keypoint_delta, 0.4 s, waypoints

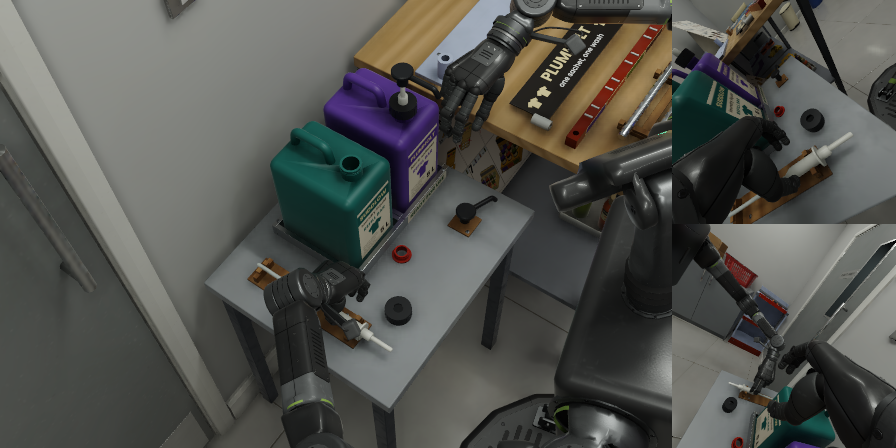R 122 1034 858, -28 88 -37, -65 -46 -61, 50, tips 15 15 124, 24 79 126, 6 79 125, -9 41 66, -22 40 59. L -94 1319 694, -5 100 4, -62 0 -78, 47, tips 15 -16 124, 24 -79 125, 6 -78 125, -10 -41 61, -22 -39 55. Base. Camera 1397, -7 83 55, 100 8 0

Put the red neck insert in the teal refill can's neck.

R500500499503501504498497498t500500500i500500500m500500500r500500500l500500500 L599465495452489531456489539t500502500i500500500m500498500r500500505l500500503 B500500500
